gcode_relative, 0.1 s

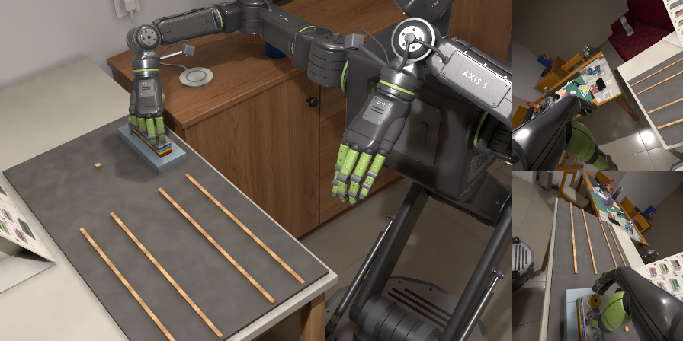R 299 -531 929, -2 -1 -100, 72 70 -1, 36, tips 15 21 124, 24 72 125, 6 72 125, -10 40 66, -21 39 59. L 365 91 1190, 0 0 -100, -100 0 0, 96, tips 15 12 123, 21 -106 124, 4 -106 125, -13 -107 122, -28 -104 102. Base. Camera 1082 577 1945, -53 -54 -65, -67 74 -6

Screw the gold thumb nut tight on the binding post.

T1 G91 G1 X0.4 Y0.2 Z0.3 A0.3 B0.1 C6.9 S35.9
